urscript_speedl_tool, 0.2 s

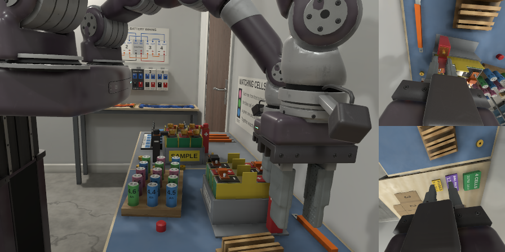R 136 171 301, 0 100 0, 99 0 11, 32. L 193 228 559, 0 100 0, -99 0 -10, 20. Base. Camera 349, 1 21 98, 100 -3 0

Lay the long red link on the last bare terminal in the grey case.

speedl(in_tool([0.000, 0.000, 0.000, 0.00, 0.00, 0.00]), a=5) # right
rq_move(167) # right
speedl(in_tool([-0.004, 0.001, -0.001, 0.00, 0.00, 0.00]), a=5) # left
rq_move(167) # left
set_base([0.000, 0.000, 0.00])
